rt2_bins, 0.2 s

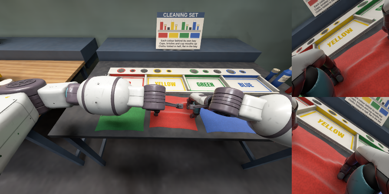R 594 -256 21, 3 -1 -100, 100 -8 3, 39, tips 22 31 152, 29 89 154, 6 91 154. L 607 -58 20, 2 0 -100, -100 8 -2, 40, tips 22 -30 152, 30 -90 154, 6 -91 154. Base. Head 0 46. Camera 240 0 502, 70 0 -72, 0 -100 0

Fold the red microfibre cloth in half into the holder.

0 128 128 128 128 128 128 216 128 136 126 128 123 127 128 124 127 128 128 128 128 128 128 243 129 117 125 128 135 126 128 132 127 128 128 128 128 128
